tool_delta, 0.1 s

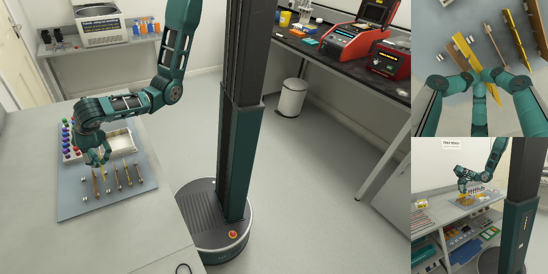R -362 594 556, 0 100 0, 82 0 -57, 0, tips 0 -7 151, 8 5 153, -6 4 152. Base. Camera 705, 0 65 76, 100 0 0

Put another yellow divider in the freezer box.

R535469500498500500500t500510494i482490489m514491490 B500500500
